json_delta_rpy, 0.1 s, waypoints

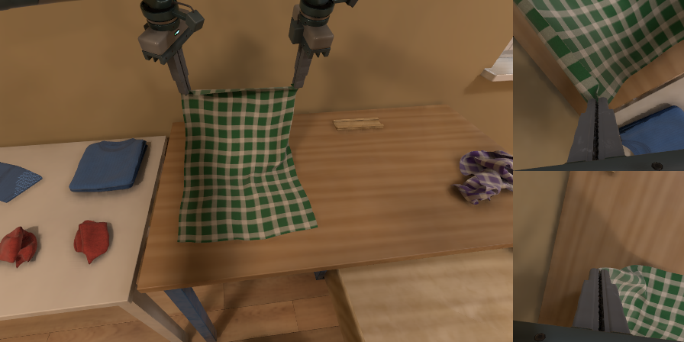R 751 -184 1079, 26 2 -96, -95 -15 -26, 2. L 746 123 1079, 26 0 -97, -86 45 -23, 2. Base. Head -6 46. Camera 137 -8 1378, 69 -7 -72, -10 -100 0

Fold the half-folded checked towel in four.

{"right": {"position": {"x": -6.9, "y": -0.7, "z": -2.6}, "rotation": {"roll": -0.5, "pitch": 0.0, "yaw": 0.1}, "grip": 0.00}, "left": {"position": {"x": -7.4, "y": 3.4, "z": -1.8}, "rotation": {"roll": 0.7, "pitch": 0.3, "yaw": -0.4}, "grip": 0.00}}
